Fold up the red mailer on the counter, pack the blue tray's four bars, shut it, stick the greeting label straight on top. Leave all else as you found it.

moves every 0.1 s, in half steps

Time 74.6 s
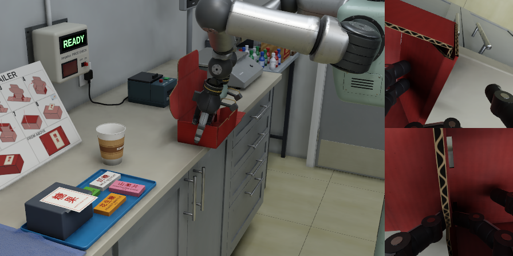C522 R523672694481598508460499408000t500494644i523555646m500509642r477537647e592567725 L510662639473596510486507401089t500552645i523448647m500446647r477522597e516554570

L492500501500524524500m500502499
L492500501500524526500i500503500m500503500
L492502501500524526500i500505500m500503500e504494516
L492502499500520522500i500507500
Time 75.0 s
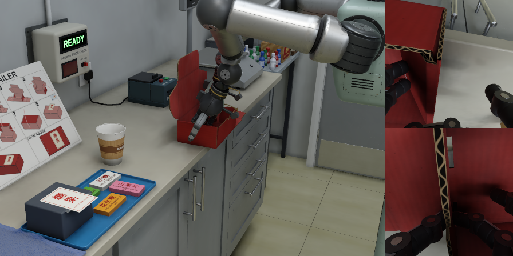C522 R523672694481598508460499408000t500494644i523555646m500509642r477537647e592567725 L509662639460590516469503405087t500552645i523447646m500448646r477522597e517553572

L496500500499510512500i500508500
R502514498504498498500 L498500498i500508501
L498500498500500502500i500508501
Li500508502
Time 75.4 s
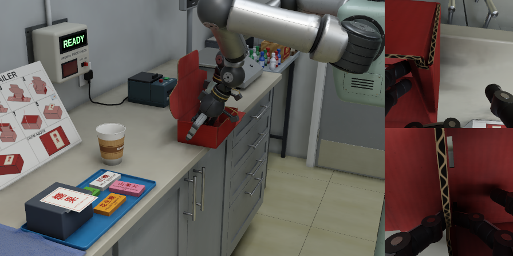C522 R523672694481598508460499408000t500494644i523555646m500509642r477537647e592567725 L508662640454587519462500407086t500552645i523450646m500449646r477522597e517553573

Li500506502
Li500505501
Lt500487500i500503500m500510500
Lt500480500i500501499m500513500
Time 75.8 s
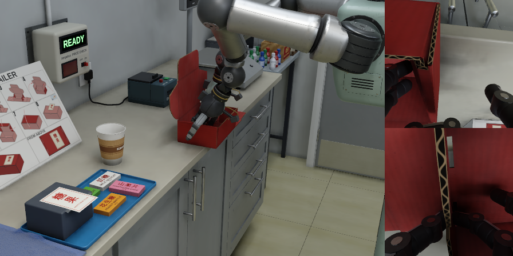C522 R523672694481598508460499408000t500494644i523555646m500509642r477537647e592567725 L508662640454587519462500407082t500550645i523451648m500451646r477522597e517553573

Lt500479499i500500499m500513500
Lt500479498i500513500m500513499
Lt500482498m500513499
Lt500483498
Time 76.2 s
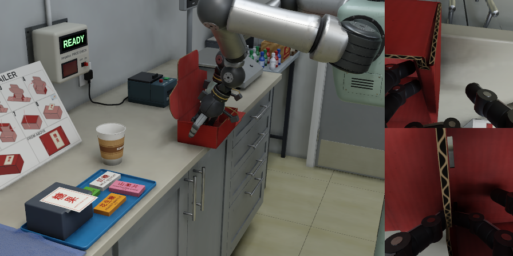C522 R523672694481598507460499408000t500494644i523555646m500509642r477537647e592567725 L508662640454587519462500407047t500526644i523456647m500462646r477522597e517553573

Lt500485498i501506500
Lt500485497i501504500
Lt500485496i501503500
Lt500485496i501504500
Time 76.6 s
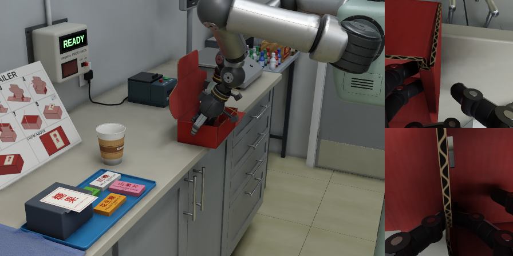C522 R523672694481598507460499408000t500494644i523555646m500509642r477537647e592567725 L508662640454587519462500407027t500509641i523459647m500464646r477522597e517553573

hold
hold
hold
L502500500
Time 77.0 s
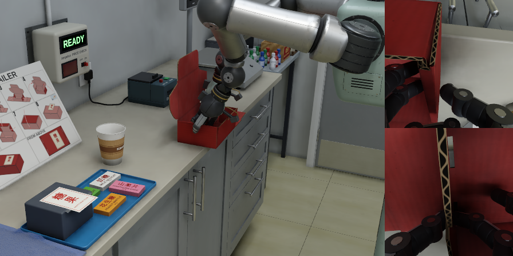C522 R523672694481598507460499408000t500494644i523555646m500509642r477537647e592567725 L508662640454587519462500407017t500499639i523459647m500464646r477522597e517553573

L505502507
L507502511
L509504513t500496498i500503500m500505499
L510504517t500494497i500505500m500506499
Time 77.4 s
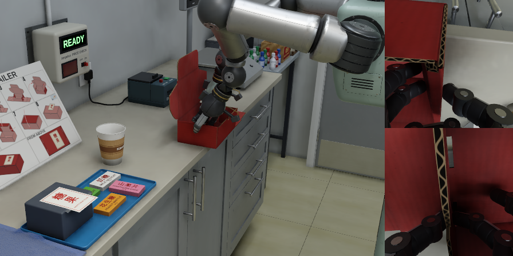C522 R523672694481598508460499408000t500494644i523554646m500509642r477537647e592567724 L509662641453586519463500407016t500500639i523462647m500467646r477522597e518553575

L510504517t500491496i500507499m500507499
L510504517t500488495i500508499m500508499
L509506515t500486494i500508499
Lm500507498
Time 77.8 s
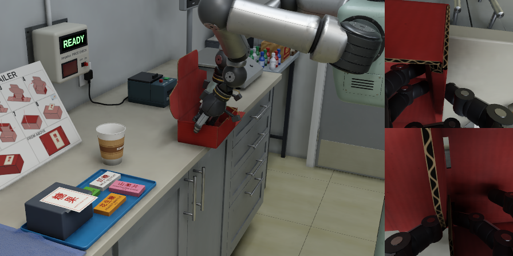C522 R523672694481598508460499408000t500494644i523552646m500509642r477537647e592567724 L509662642453586518463500407013t500501641i523466647m500470646r477522597e518554577

hold
L507506513
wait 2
Lt500492494i500508501m500505502
Lt500489492i500507501
Lt500486489
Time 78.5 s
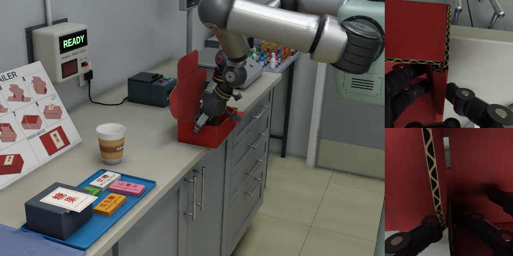C522 R523672694481598508460499408000t500494644i523552646m500509642r477537647e592567724 L509662642453586519463500407014t500502641i523467648m500471646r477522597e518554577

Lt500482487m500505500
hold
hold
hold
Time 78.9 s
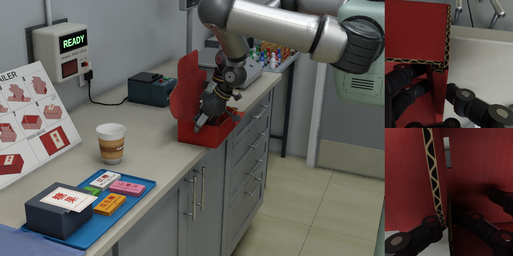C522 R523672694481598508460499408000t500494644i523553646m500509642r477537647e592567725 L509662642454586519463500407013t500502640i523467648m500471647r477522597e518554576

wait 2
L507502513
L507498513
L507496513
L505494511
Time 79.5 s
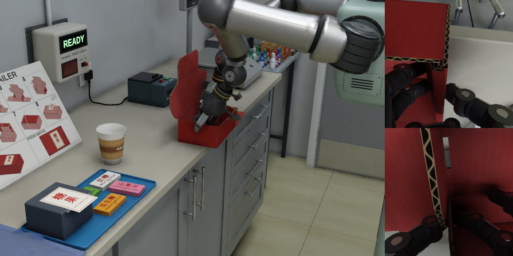C522 R523672694481598507460499408000t500494644i523552646m500509642r477537647e592567725 L510662642454587519463500407013t500502640i523467649m500471648r477522597e518553576

L505492511
hold
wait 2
Lt500492497i500511499m500507501
Lm500506501
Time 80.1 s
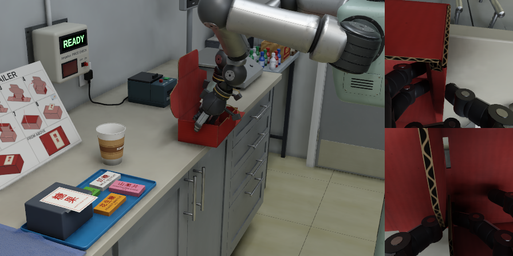C522 R523672694481598507460499408000t500494644i523552646m500509642r477537647e592567725 L510661643454587519463500407014t500503640i523467649m500471648r477522597e518553576

Li500510499
Lt500489495i500507499m500504500
Li500505499m500503500
Lt500489495
Lm500504500
hold
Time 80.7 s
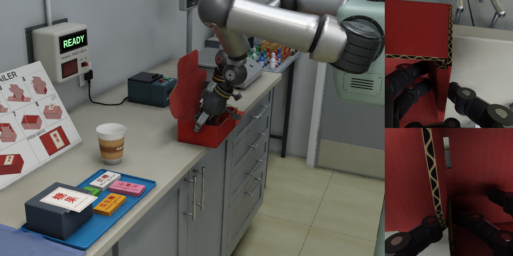C522 R523672694481598508460499408000t500494644i523552646m500509642r477537647e592567725 L510661643454587519463500407014t500505643i523469649m500473650r477522597e518553577

hold
L503496506
L503492506
hold
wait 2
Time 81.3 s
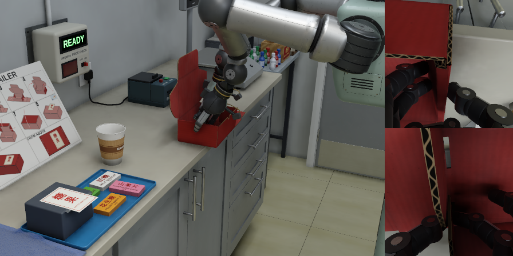C522 R523672694481598507460499408000t500494644i523552646m500509642r477537647e592567725 L510660643454587518463500407014t500505643i523469649m500473650r477522597e518553577

Lt500488492i500511499m500512498
Li500510499m500511498
hold
Lm500509499
Lt500487492i500508499m500508499
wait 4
L502494504
L502492504
L502492504
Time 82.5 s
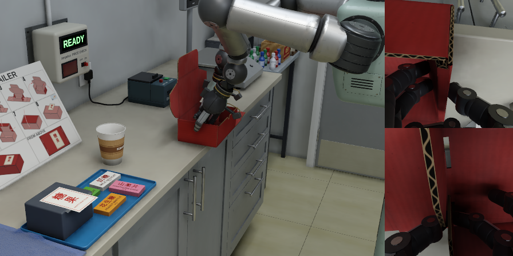C522 R523672694481598507460499408000t500494644i523553646m500509642r477537647e592567725 L510660643454587519463500407013t500505642i523471649m500474650r477522597e518552577

R506516499
hold
R506514499
Lt500490494i500507498m500505498
Lt500487492i500511499m500513497
hold
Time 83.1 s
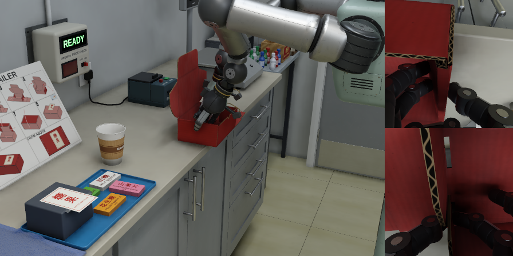C522 R523671695481598507460499408000t500494644i523553646m500509642r477537647e592567725 L510660643454587519463500407013t500506642i523471650m500475650r477522597e518552577

hold
Lm500512497
Lt500486492m500511497
Li500509498
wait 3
L500498502504500498500
L500498500508500497500
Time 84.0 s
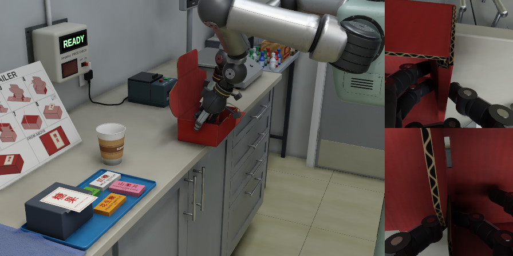C522 R523671695480598507460499408000t500494644i523553646m500509642r477537647e592567725 L510660643455587521463503407012t500506643i523472650m500476650r477522597e518552575

L500498500510500497500
L502500500510500497500
L502500502510500497500
L502500502510500497500
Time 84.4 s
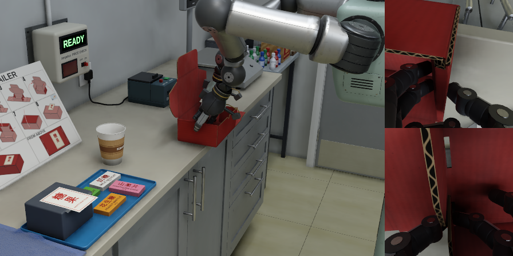C522 R523671694481598507460499408000t500494644i523553646m500509642r477537647e592567725 L510660643457586527463511408012t500505642i523473650m500476650r477522597e516554569

L502500502511502495500i500509498
L504500502511502495500e496504474
L504500502510500497500i500509498
L504500502510500497500
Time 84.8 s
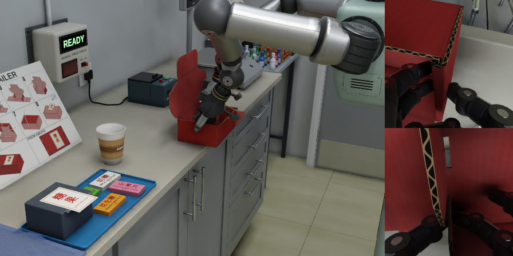C522 R523671694481598507460499408000t500494644i523552646m500509642r477537647e592567725 L510660643459585534464518409011t500505642i523474649m500476650r477522597e515555563

L504502502511500495500i500509498
R506516499 L504502502509500495500
L504500504506502497500
hold
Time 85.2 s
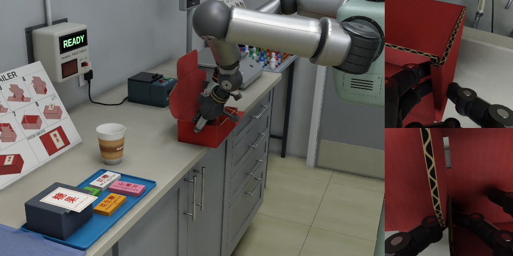C522 R523672694481598508460499408000t500494644i523552646m500509642r477537647e592567725 L509661643461584538464524410011t500505642i523475649m500476650r477522597e515557558

hold
hold
hold
L504500504494500501500
L504500504487500505500
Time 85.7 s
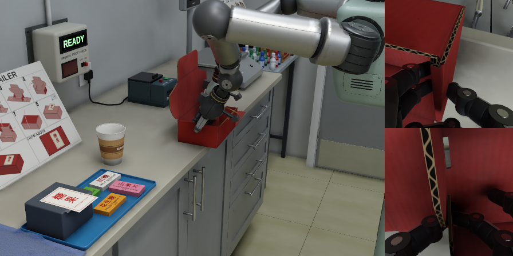C522 R523672694481598508460499408000t500494644i523552646m500509642r477537647e592567725 L510661643461585536464521409011t500505642i523475649m500476650r477522597e515557559

L504500504483500506500
L502500502483500506500
L502502502483500506500
L500504500483500506500
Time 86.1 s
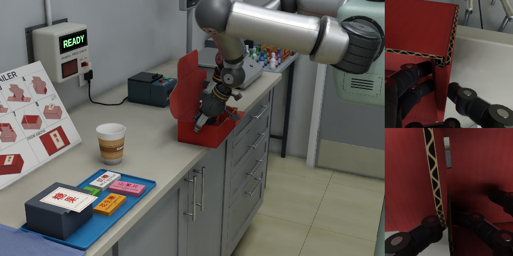C522 R523672694480598508460499408000t500494644i523553646m500509642r477537647e592567725 L510661643457586526463509408011t500506642i523474649m500476649r477522597e516555568

L500506498483500506500
L498506498481500506500
L498508496481500506500i500511498m500510498
L498510496481500508500
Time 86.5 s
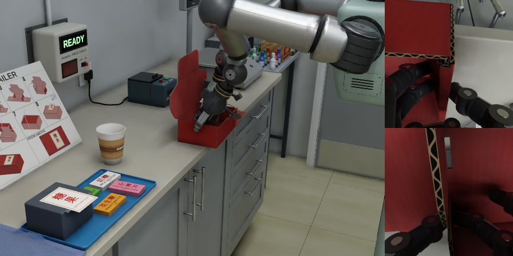C522 R523672695480598508460499408000t500494644i523553646m500509642r477537647e592567725 L510661643454587518463500407012t500506643i523472649m500476649r477522597e518554577

L497510494
Le506500521
R504516496
hold
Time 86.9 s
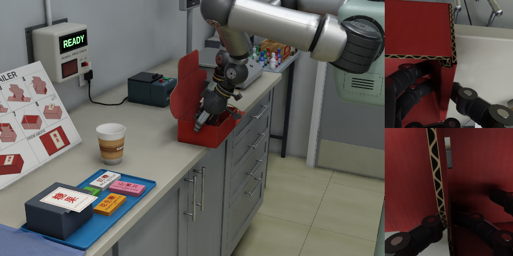C522 R523672695480598507460499408000t500495644i523553646m500509642r477537647e592567725 L510661643452586515463496407013t500506643i523472649m500476649r477522597e519552580

hold
Lt500491495i500508497m500507497
Lt500482488i500510499m500513496
Lm500513497
Lt500483489
Li500512499
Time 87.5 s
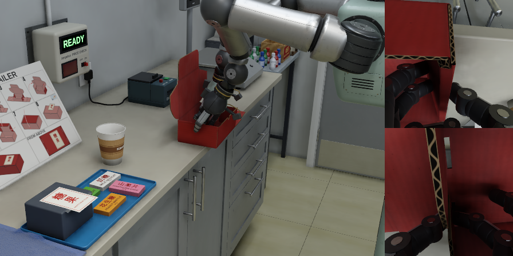C522 R523672695480598507460499408000t500495644i523553646m500509642r477537647e592567725 L510661643452586515463496407012t500505642i523470649m500475649r477522597e519553580

Lt500484490
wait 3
L497508494500500500500
L497508494504500498500
L497508492506502497500
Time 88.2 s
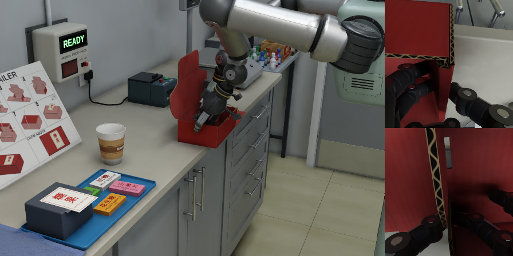C522 R523672695480598507460499408000t500495644i523553646m500509642r477537647e592567725 L510661643453587519463500407012t500505642i523471649m500475649r477522597e518553578

L499508492506502497500
L499508494506500497500
L499508494508500497500
L501508494508500497500
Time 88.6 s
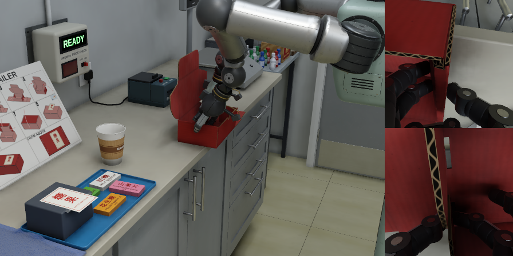C522 R523672694480598507460499408000t500495644i523553646m500509642r477537647e592567725 L510661643456586525463507407012t500504641i523472650m500475649r477522597e516554570

L501508494509500495500
L501508494509500495500
L500506496508502497500
L502506496508502497500
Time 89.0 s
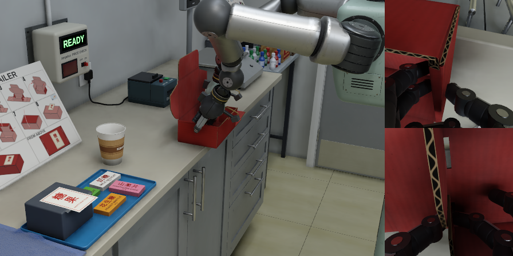C522 R523672694480598507460499408000t500494644i523553646m500509642r477537647e592567725 L509661643459585532463516409011t500503641i523472650m500475649r477522597e515556563

L502506496509500495500
hold
L502504498502500498500t500487492
R506514499 L502504498500500500500
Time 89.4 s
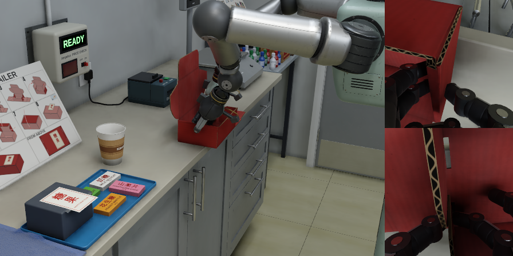C522 R523672694480598507460499408000t500494644i523552646m500509642r477537647e592567725 L509661642461584536464522409010t500503640i523473650m500474649r477522597e514557558

hold
hold
Lt500511501i500489500m500494500
Lt500509499m500491500
Lt500508498i500487501m500491500
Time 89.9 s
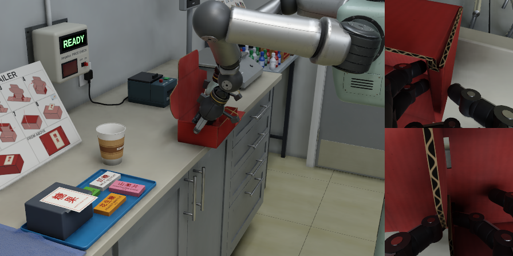C522 R523672694480598507460499408000t500495644i523553646m500509642r477537647e592567725 L509662642460585536464521409023t500509640i523464650m500468649r477522597e514557558

Lt500510500i500488500m500493500
Lt500510502i500490499m500499500
R504516498 Lt500507503i500496499m500506500
Li500504500m500510500
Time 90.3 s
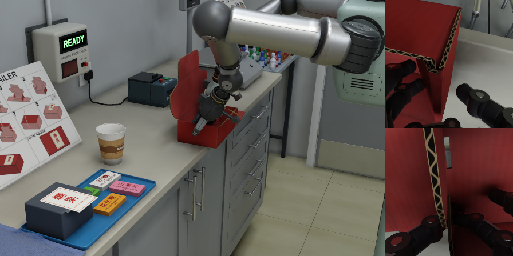C522 R523672694481598507460499408000t500495644i523553646m500509642r477537647e592567725 L509662642460585536464521409036t500517641i523454650m500464649r477522597e514557559

R506514499 Li500508500m500509500
hold
hold
Li500502500
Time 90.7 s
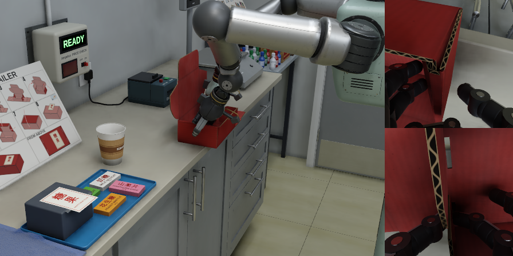C522 R523672695480598507460499408000t500495644i523553646m500509642r477537647e592567725 L509662642460585536464521409034t500519642i523462650m500468650r477522597e514557559

R504516498
hold
R504514498 L500500498498500502500
L502502502486500505500
L503502508473500510500e514482592
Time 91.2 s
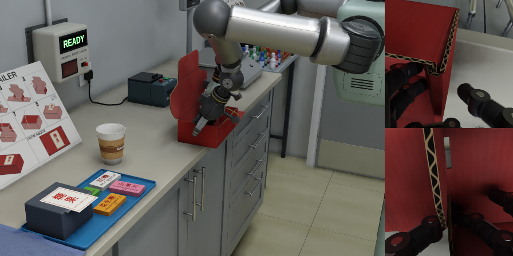C522 R523672694481598508460499408000t500494644i523553646m500509642r477537647e592567725 L510662643458586530463514408033t500519642i523462650m500469650r477522597e515557563

R506514499 L503502510466500515500e523482615
L503502510464500515500
L503502510464500515500
L503502508464498515500
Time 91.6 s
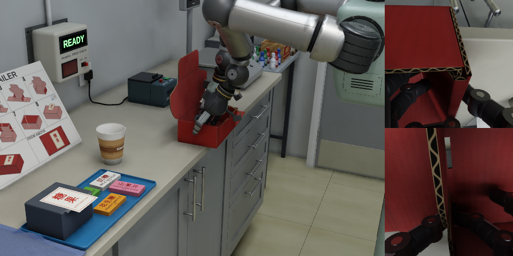C522 R523672695480598507460499408000t500495644i523553646m500509642r477537647e592567725 L510663644450586510462489408030t500519642i523462650m500471649r477522597e521554586

L503504508464498515500
L503502508469500513500e550504591
L502500504481500508500e537498560
L500500500t500499500i500501501
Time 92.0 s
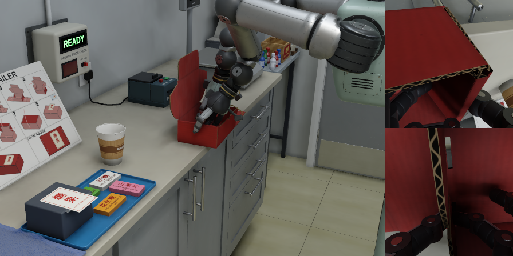C522 R523672695480598507460499408000t500495644i523554646m500509642r477537647e592567725 L511664646443581491465466413030t500520643i523462650m500472649r477522597e530555604

Lt500496499i500502501
Lt500494498
R504516496 Lt500493497i500503500
Lt500492497
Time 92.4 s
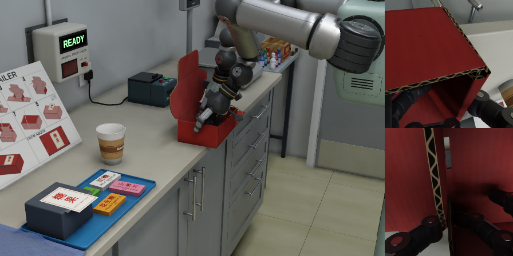C522 R523672694480598507460499408000t500495644i523553646m500509642r477537647e592567725 L511664646443582491465466413028t500518642i523462651m500472649r477522597e530555604

Lt500490501i500513499m500511499
R506514499 Lt500490500i500514498m500513497
Lt500491500i500511499m500511497
Li500507499m500507498
R504516496 Li501505499m500505498
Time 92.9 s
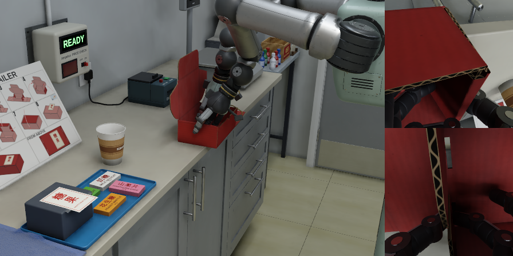C522 R523672695480598507460499408000t500495644i523553646m500509642r477537647e592567725 L511664646443582492465466413022t500517645i523467650m500477649r477522597e530555604

Lm500505499
Lt500491497i501504500m500504499
hold
R504514498
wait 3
Lt500481493i500513498m500510498
Lt500481492m500513496
hold
